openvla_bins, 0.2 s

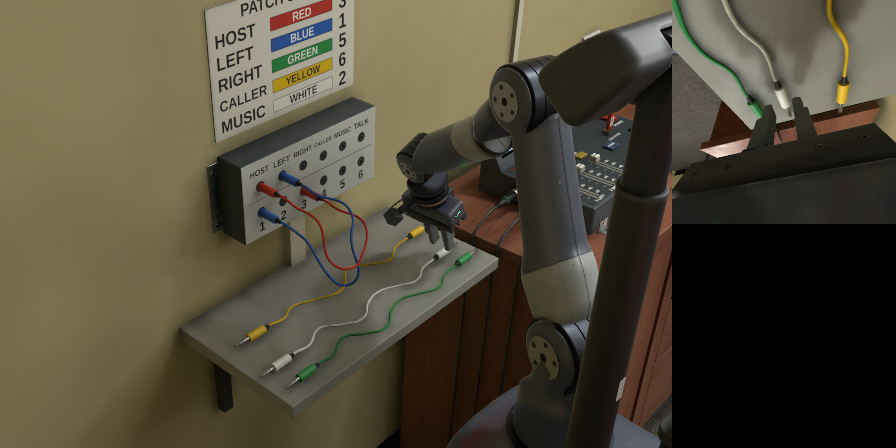R 202 31 1663, 24 65 72, -74 -36 57, 25. Camera 953, 0 -85 -53

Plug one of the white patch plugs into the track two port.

128 131 129 128 129 128 58
